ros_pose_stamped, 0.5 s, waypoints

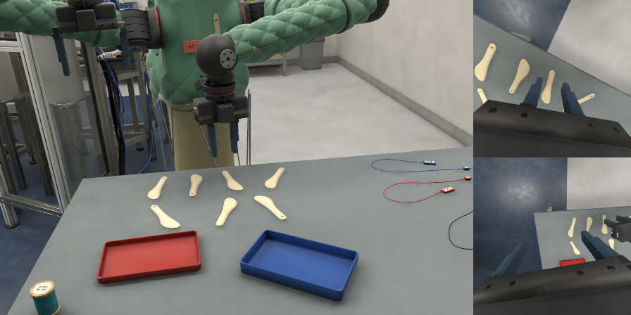R 747 -335 263, 0 0 -100, 0 100 0, 110. L 807 -92 63, -1 1 -100, -8 100 1, 38. Camera 1678 -266 430, -89 21 -40, 25 97 -5
right_pose: {position: {x: 0.7468, y: -0.3354, z: 0.2632}, orientation: {x: -0.001, y: -1.000, z: -0.001, w: 0.001}}
right_gripper: {position: 0.1100}
left_pose: {position: {x: 0.8072, y: -0.0921, z: 0.0626}, orientation: {x: 0.039, y: -0.999, z: -0.003, w: 0.003}}
left_gripper: {position: 0.0377}

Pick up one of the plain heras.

right_pose: {position: {x: 0.7459, y: -0.3351, z: 0.2637}, orientation: {x: -0.001, y: -1.000, z: 0.000, w: 0.001}}
left_pose: {position: {x: 0.8092, y: -0.0954, z: 0.0437}, orientation: {x: 0.040, y: -0.999, z: -0.001, w: 0.001}}
